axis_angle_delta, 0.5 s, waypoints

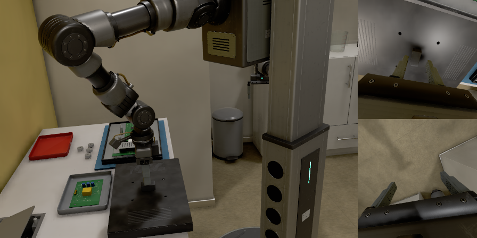R 424 -502 25, 0 0 -100, 74 68 0, 110. L 111 448 73, 0 0 -100, 84 -55 0, 44. Base. Camera -717 955 645, 73 -57 -37, -63 -77 -6

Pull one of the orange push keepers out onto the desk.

right position: 0.0 0.0 0.0
left position: 10.4 -2.6 2.8; rotation: 0.83 0.51 -0.20 0.1
base: 0.0 0.0 0.0
